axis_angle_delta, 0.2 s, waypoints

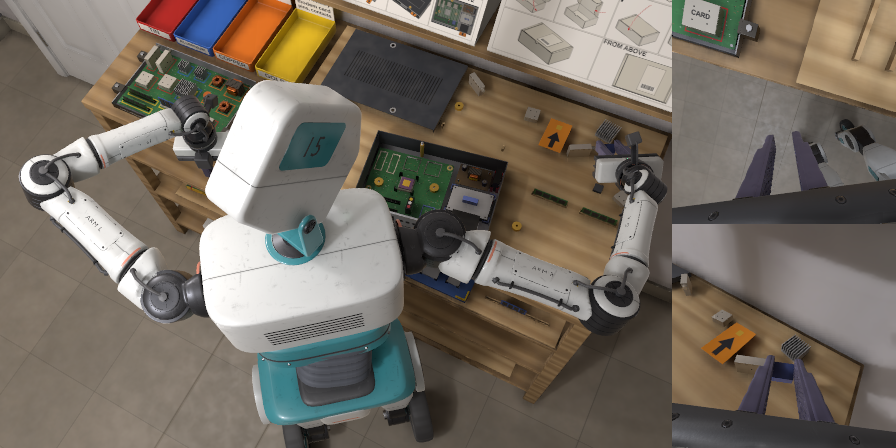R 310 -722 73, 76 -17 -63, -21 -98 1, 29. L 421 170 108, -1 0 -100, -25 -97 0, 26. Base. Camera -433 -78 1448, 45 1 -89, -18 -98 -10

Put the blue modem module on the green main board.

right position: -1.8 8.5 1.8; rotation: 0.03 0.26 0.96 23.8; gripper: 0.0
left position: -0.1 0.1 0.0; rotation: 0.83 0.11 -0.55 0.3
